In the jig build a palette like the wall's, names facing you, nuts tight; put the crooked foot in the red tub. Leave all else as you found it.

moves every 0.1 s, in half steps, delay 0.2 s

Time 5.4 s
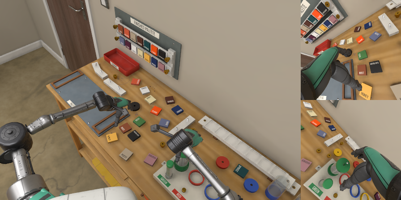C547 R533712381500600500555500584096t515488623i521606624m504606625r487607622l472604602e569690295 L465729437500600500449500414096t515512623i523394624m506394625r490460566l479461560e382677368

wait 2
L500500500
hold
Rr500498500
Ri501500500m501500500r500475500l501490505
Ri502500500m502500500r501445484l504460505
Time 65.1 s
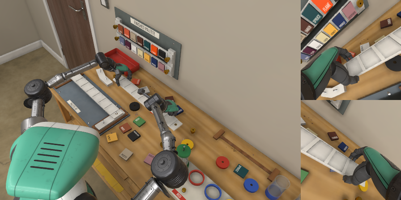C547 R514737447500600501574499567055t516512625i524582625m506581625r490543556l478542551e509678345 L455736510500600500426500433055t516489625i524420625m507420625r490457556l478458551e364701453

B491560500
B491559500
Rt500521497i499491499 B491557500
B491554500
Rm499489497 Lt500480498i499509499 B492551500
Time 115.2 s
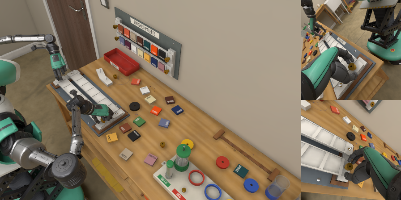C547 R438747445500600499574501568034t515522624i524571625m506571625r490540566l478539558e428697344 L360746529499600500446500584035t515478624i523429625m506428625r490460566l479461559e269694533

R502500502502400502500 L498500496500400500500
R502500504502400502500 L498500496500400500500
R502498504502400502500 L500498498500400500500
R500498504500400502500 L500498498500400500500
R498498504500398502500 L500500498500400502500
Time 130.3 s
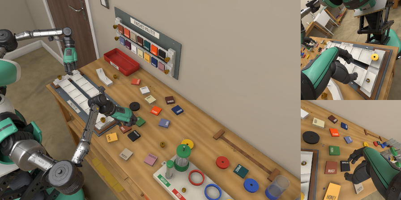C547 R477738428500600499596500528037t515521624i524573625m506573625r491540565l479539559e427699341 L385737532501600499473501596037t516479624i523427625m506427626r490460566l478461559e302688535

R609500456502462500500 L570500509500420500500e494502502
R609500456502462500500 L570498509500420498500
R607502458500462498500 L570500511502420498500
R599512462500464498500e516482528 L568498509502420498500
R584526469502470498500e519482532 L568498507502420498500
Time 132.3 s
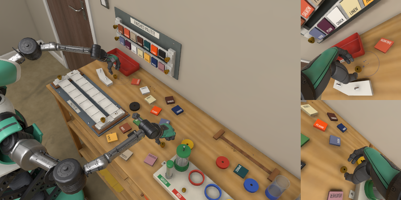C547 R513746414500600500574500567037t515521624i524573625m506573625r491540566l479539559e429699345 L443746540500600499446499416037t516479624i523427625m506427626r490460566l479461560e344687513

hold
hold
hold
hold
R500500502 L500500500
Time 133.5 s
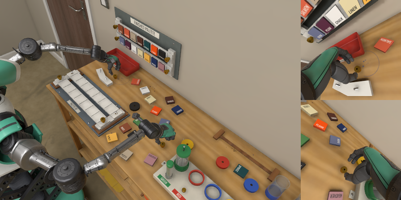C547 R513746414500600500574500567037t515521624i524573625m506573625r491540566l479539559e429699346 L443746540500600500446500416037t516479624i523427625m506427626r490460566l479461560e344687513

R500542498 L502540500
R498528500 L500526500502500500500
hold
L498500500
R500498498 Li500501500m500501500
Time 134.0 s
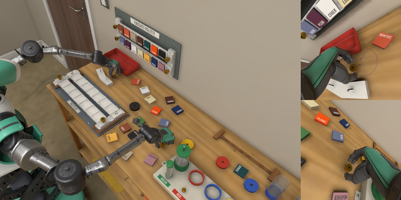C547 R513756413500600500574500567037t515521624i524573625m506573625r491540566l479539559e429701345 L443755540500600500446500416037t516479624i523427625m506427626r490460566l479461560e345691514

Rt500506500i500495500m500495500 Lt499494500i500506500m500507500
R500500500t500511500i500489500m500489500 Lt499488500i500512500m500512500
Rt500511500i500489500m500489500 L500500500t500498500i500501500m500502499
Rt501505499i500498499m500498499r499500499 Lt501488497i500506498m500506497r500500499l500500499
Rt502516495i499495498m500494497r500500498l500500498 Lt503478492i499510496m499510495r500500497l500500497
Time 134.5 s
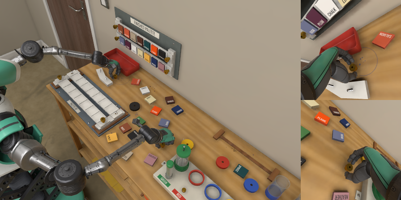C547 R513756413500600500574500567022t515528624i524565625m506565625r491540566l479539559e429701345 L443755540500600500446500416022t515472625i524435626m506435626r490460566l479461560e345691514

Rt503529488i498489496m499488494r500500497 Lt504465485i498519494m499518493
Rt503532486i498484495m499484493r500500497l501500497 Lt503467485i497518494m499517493r500500497l501500497
Rt503531486i497482494m499482492r500500497 Li497518494r500500497l501499498
Rr500500497l501501498 Ll501499498
Rt502523491i497487496m501485494r500500497l500500498 Lt503470486r500500497l500500498
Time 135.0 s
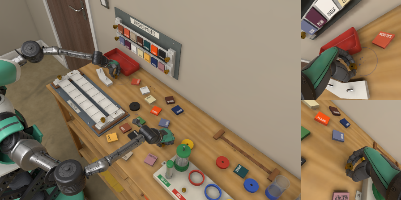C547 R513756413500600500574500567015t515534623i524563625m505565625r490540563l479539557e429701345 L443755540500600500446500416015t516467623i524437625m505437624r490460562l479460556e345691514

Rt502520493i498490497m501488496r500500497l500500498 Lt502472488i497516494m500514494l500500498
Rt502519493m501489496r500500497l500500498 Lt502474489i497515494m501513494r500499497l500500498
Rt501517494i499491497m500490496l500501498 Lt501476490i497514495m501512495l500499498
Rt501516495r500501498l500501498 Lt501477491l500499498
Rt501515495i499492497m500491496l500501498 Lt501478492i498513496m499511496r499499498
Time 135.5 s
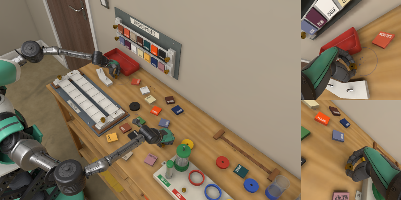C547 R513756413500600500574500567016t515532624i523563625m506564625r490540559l479540553e429701345 L443755540500600500446500416016t516468623i524437625m506437624r491459558l479460553e345691514

Li498512496l500499499
Rt502517495r499501499l500501499 Lt501478492r499499499
R498486502500498500500 L498484500r500498499
R494464504500492500500t502520493i498492498m499490496r499502499 L498460500500498500500
R482458512500476500500 L486432500500488500500
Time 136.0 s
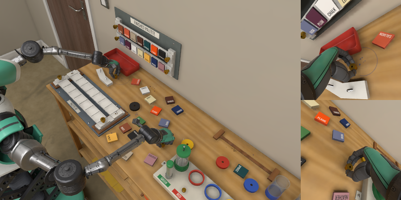C547 R513756413500600500574500567017t514531624i524562624m506564625r490541557l478542551e429701345 L443755540500600500446500416016t516468623i523437625m505438625r490458556l478458551e345691514

R468470521500454500500i498491497m500489495 L468418501500474500500
R458484529500438500500t502521492i498490496 L446424501500456500500t500477491
R453488535500428500500t503524491i498488496m500487495e512490518 L428448503500440500500
R451488539500422500500e514486530 L416472503500430502500
R451486541500420500500t503525490m499487494e517486538 L410488505500424502500
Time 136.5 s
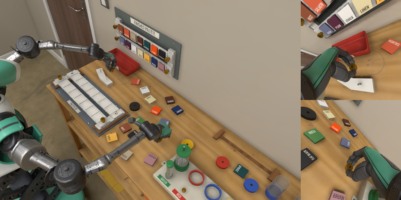C547 R506748418500600500547500588016t514532624i523563625m507564625r490542556l478542551e430700347 L435738540501600500467501406016t515468623i523437625m505438625r490457556l478458551e340681514

R451488539500420500500e521488546 L408496503500422502500i499513496m500512495
R449490539500422500500t503524490 L406500503500422502500
R449488539500422500500t502523491m500488495 L406500503498424502500
R449488539500422500500 L408500503498424502500e480496514
R449488539500420500500 L408500505500422502500e480494512
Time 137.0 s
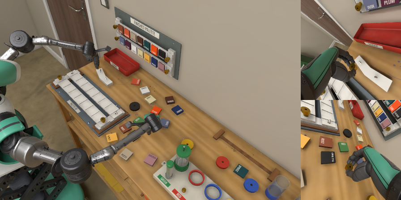C547 R494746428500600500479500598016t515532624i523563625m506564625r490542556l478542551e435697359 L412736541500600501532501405016t514468623i524437625m505437625r490457556l478458551e334677517

R451488539500420500500 L406500505500422502500t502478492i497511496
R451490539500422502500t503522492i499490497 L408502503500424502500
R451488539500422500500 L412502503498426502500e462496521
R449488539498422500500t502521492 L420502503498434502500e464492517
R449488537498422500500 L434500503500444500500e468484509
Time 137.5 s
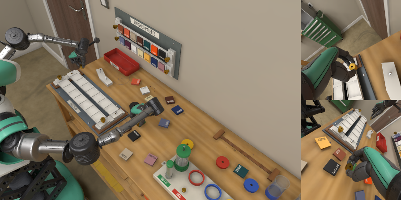C547 R481743438500600501421500561016t515532624i524563625m506564625r490542556l478542551e439696377 L390736542500600501583500445016t514468623i523437625m505437625r490457556l478458551e327676522

R449488537500422500500e497488572 L450500501500458500500e476486504
R451488539500422500500e493486568 L468498501500472502500e484490502
R451488539500422500500e489482566 L482500500498484502500
R449490539500422500500t502520493m500489495e481462564 L492500500
R451488539500424500500e473444566
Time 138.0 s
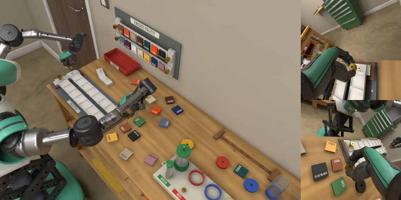C547 R468740448500600500400500495016t515532624i524562625m506564625r490542556l478542551e438692394 L376736542500600501598500480016t514468623i523437625m505437625r490457556l478458551e321673523

R453486535500426500500e465438563 Le498500500
R456490531498434500500e467454551
R464492527500446500500e471462538
R474494518500460500500e480476528
R482496510500474500500e488486514
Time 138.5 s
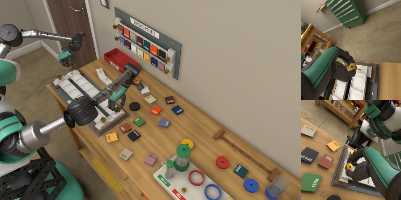C547 R456737458500600500423500437016t515532624i524562625m507564625r490542556l478542551e431680408 L376736543500600500598500482016t514468623i523437625m505437625r490457556l478458551e321673523

R490496506500486500500
hold
hold
R500502500 L498500500
R500508500t502518494i498492497m499490496 L496510500t502481494i499510497m501510495
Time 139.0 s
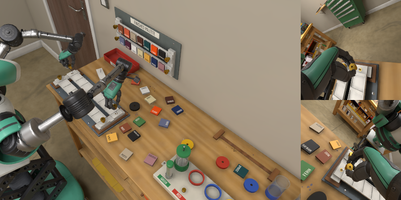C547 R453737460500600500435500424016t515532624i524562625m507564625r490542556l478542551e429678410 L376736542500600500598500482016t514468623i523437625m505437625r490457556l478458551e321673524

R500518500t502515495i498493498m499491496 L494520500t502483495i499509497
R500524498t502514496i498494498m499492497e512520496 L494526500t502485495i499508497m500509496
R500526498t502513496 L498526500t501485496i498507498m500507497
R500520498 L500520498t501486496
R500512500e506512500 L500514498t500484495
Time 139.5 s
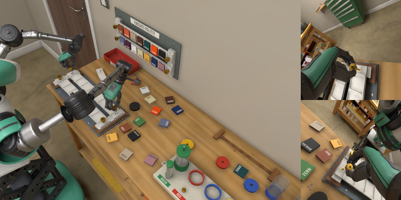C547 R453741460500600500434500425017t515531624i524563625m506564625r490542556l478542551e431681410 L375740543500600500598500482017t515470624i524437625m506438624r490457556l478458551e320675525

R498506500t501515496e508512496 L498508500
R498506500e506516496 L498508500
R500506500t501516495i499493498 L498508500
R500508500 L498508500
L498504500
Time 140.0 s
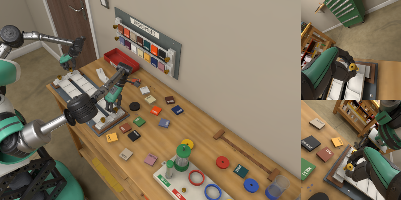C547 R453744460500600500434500425017t515531624i523563625m506563625r490542556l478542551e432684409 L375743543500600500598500482017t515470624i523437625m507438624r490457556l478458551e321676525

Rt501515495i499494498
hold
hold
hold
hold
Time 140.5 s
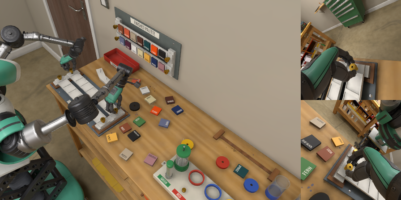C547 R454745460500600500434500425017t515531624i524563625m506564625r490542556l478542551e432685409 L375744543500600500598500482017t515470624i523437625m507438624r490457556l478458551e321676525

R496496498
hold
hold
hold
R498502500 L496504498
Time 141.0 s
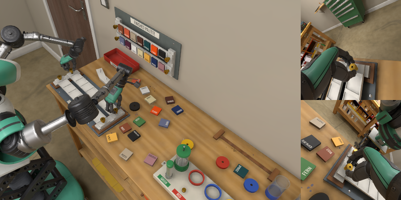C547 R453745460500600500434500425017t515531624i524563625m506564625r490542556l478542551e432684409 L375744543500600500598500482017t515470624i523437625m507438624r490457556l478458551e321676525

R498508500 L496508498
R498510500 L498510500
R496508498500508500500 L496508500500508500500t501482494
R496506500500548500500t500516495i499493498 L496506498500548498500
R496504500500592502500t500518494 L496506500500590500500t501481494e458472503
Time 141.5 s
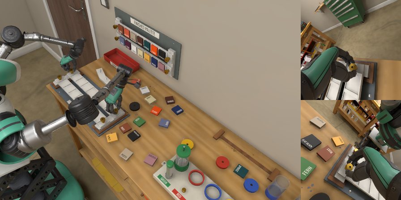C547 R453746460500600500433500426017t515531624i524562625m506563624r490542556l478542551e432685409 L375745543500600500598500480017t515470624i523438625m507439624r490457556l478458551e321676525

R496504500500616502500t501519494m500493497e527524428 L496506500500616502500i499507498
R496504500500622500500 L494506502500622502500t499481494
R496504502500622500500e524526388 L494508502498624502500e404510530
R496502502500622500500 L494508502498622500500e389542540
R498502502500624502500 L496508502498622500500e379556536
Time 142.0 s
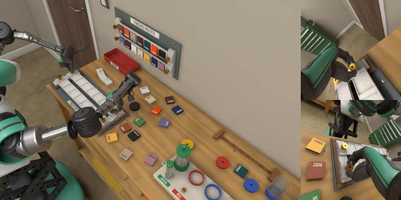C547 R453746460501600500400501509016t514531624i524561624m506562624r490542556l478542551e438690391 L375745543500600500542500409017t516470624i523438625m507439623r490457556l478458551e305672528

R498502502500624502500 L496508502500622500500e374566526
R498502502502624500500e482510384 L496508502500624500500e378566512
R498502502502620500500 L496508502500622500500e390560500
R500502502502610500500 L496508502500610500500e416550493
R500502504502600500500 L496508502500598500500t498482494i499510497e438536491
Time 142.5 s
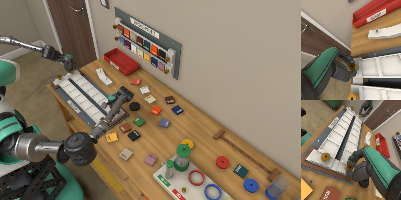C547 R453746460500600499460501592016t513531624i524562624m506563624r490542556l478542551e435691362 L375745543500600500441500419017t517469624i523436625m507438624r490457556l478458551e276686533

R500504504502592500500e485498466 L498508502500592498500
R500504502500588500500e494510478 L498508502498590498500m499508497
R500504502500588500500e502520494 L500508504498588500500e496524506
R502504502500590500500e512526510 L500508504500590500500e514534512
R502504502500596500500t504517494e516516530 L500508502500596500500e532540515
